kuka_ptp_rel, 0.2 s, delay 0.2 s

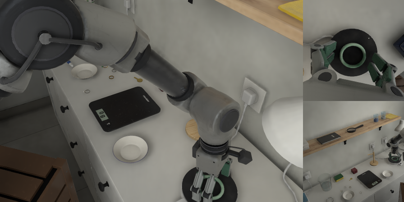R joints -43 43 94 -9 41 -111, 781 280 851, 11 -4 -99, -33 -94 0, 97. Camera 739 -174 1500, -20 74 -65, 96 26 0

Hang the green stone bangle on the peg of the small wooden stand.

PTP_REL {A1 -1.05, A2 -0.91, A3 5.48, A4 -16.72, A5 -3.11, A6 16.65}
